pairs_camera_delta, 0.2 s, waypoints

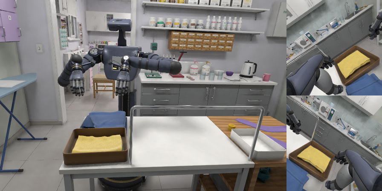R -364 -19 1075, 11 97 20, 19 17 -97, 70, tips 15 4 124, 21 89 126, 4 89 125, -13 90 121, -27 88 110. L -151 -18 1099, -17 97 17, -5 -18 98, 70, tips 15 -4 124, 21 -89 125, 4 -89 125, -12 -90 122, -27 -90 109. Base. Camera 614, 4 -95 -31

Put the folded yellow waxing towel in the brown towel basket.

done
